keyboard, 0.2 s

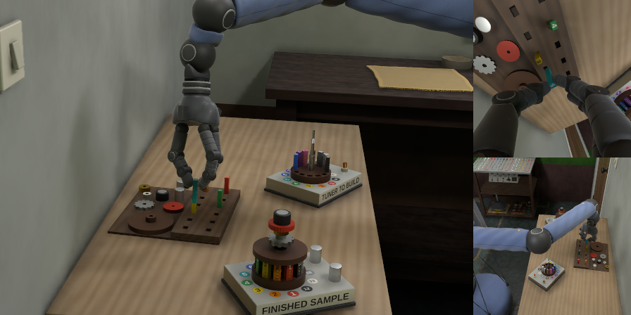R -70 606 1565, 0 95 -31, 79 -19 -58, 15, tips 0 -13 177, 15 11 179, -15 39 178. Base. Camera 718, 1 33 94, 100 -4 0

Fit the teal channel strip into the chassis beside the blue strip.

> d19 r15 w17 q16 x15
